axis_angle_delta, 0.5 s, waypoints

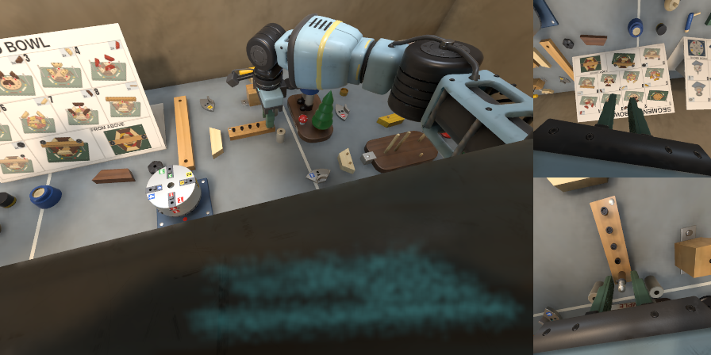R 578 -146 41, 0 0 -100, 100 0 0, 30. L 467 380 315, 58 -1 -82, 30 94 19, 21. Base. Head -15 60. Camera 111 -18 540, 48 -13 -87, -26 -97 0

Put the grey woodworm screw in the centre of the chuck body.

right position: 0.0 0.1 -0.1; rotation: -0.08 -0.99 0.11 0.1; gripper: 0.0
left position: 0.0 0.0 0.0; rotation: 0.02 1.00 0.01 0.5
base: 0.0 0.0 0.0
